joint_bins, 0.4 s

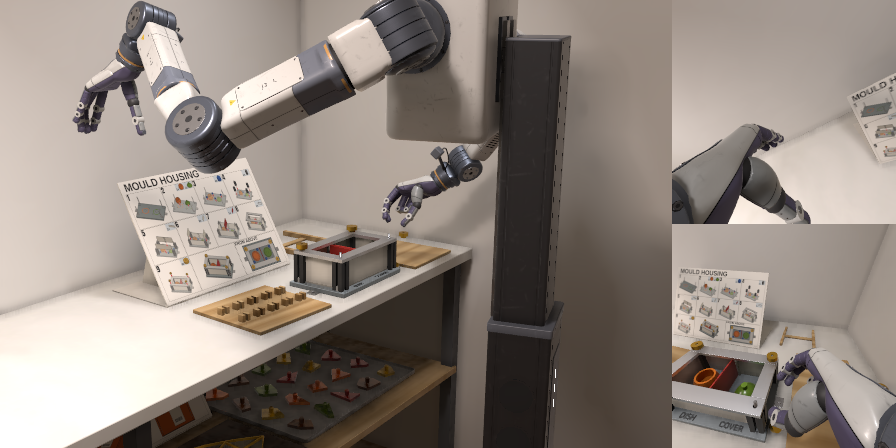R joints -58 66 9 82 14 26 89, 301 -543 130, 29 50 -82, 92 -37 10, 38, tips 15 20 124, 24 73 125, 7 74 125, -10 41 66, -22 39 59. L joints 59 16 -39 87 27 -94 34, 671 101 427, 0 0 -100, -100 5 0, 96, tips 15 12 123, 21 -106 124, 4 -106 125, -13 -107 122, -28 -104 102. Torso joints 914. Base. Camera -331 1526 666, 35 -90 -25, -93 -36 0

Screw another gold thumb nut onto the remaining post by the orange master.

201 110 64 65 106 162 130 102 128 128 128 128 128 128 128 128 128 128 128 128 128 128 128 128 128 128 128 128 129 128 255 128 128 128 128 128 128 128 128 128 128 128 128 128 128 128 128 128 128 128
